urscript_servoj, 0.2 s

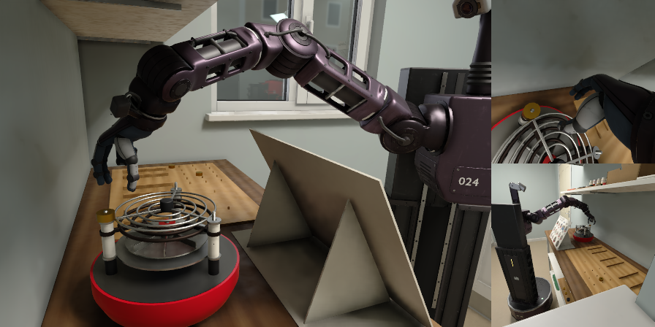R joints -23 127 -20 62 105 -65 90, 350 -680 205, 5 -2 -100, -35 -94 0, 51, tips 12 7 104, 20 72 105, 5 71 105, -8 34 56, -18 33 50. Torso joints 634. Base. Camera 819 -391 375, -96 -15 -25, -16 99 2
servoj([-0.4060, 2.2121, -0.3476, 1.0794, 1.8361, -1.1367, 1.5744])
rq_move(92)
set_thumb([0.012, 0.007, 0.104])
set_index([0.020, 0.072, 0.105])
set_middle([0.005, 0.071, 0.105])
set_ring([-0.008, 0.034, 0.056])
set_little([-0.018, 0.033, 0.050])
set_torso([0.634])
set_base([0.000, 0.000, 0.0000])

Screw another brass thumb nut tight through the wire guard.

servoj([-0.0590, 2.2032, -0.6409, 1.2970, 1.7350, -1.0156, 1.5195])
rq_move(94)
set_thumb([0.012, 0.008, 0.104])
set_index([0.020, 0.071, 0.105])
